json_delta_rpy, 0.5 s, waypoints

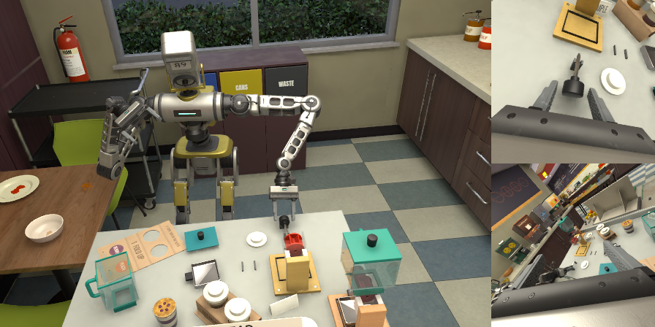R 378 -86 413, 66 74 -16, 62 -65 -44, 110. L 436 402 43, 74 2 -68, 12 -99 11, 58. Base. Camera 1545 396 1043, -83 -10 -56, -7 100 -6

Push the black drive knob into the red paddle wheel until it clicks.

{"right": {"position": {"x": 0.0, "y": 0.0, "z": -0.1}}, "left": {"position": {"x": 8.0, "y": 0.6, "z": -10.0}, "rotation": {"roll": 0.5, "pitch": 0.3, "yaw": -0.3}, "grip": 0.53}, "base": {"forward": -0.2, "left": 0.0, "turn_left": 0.0}}
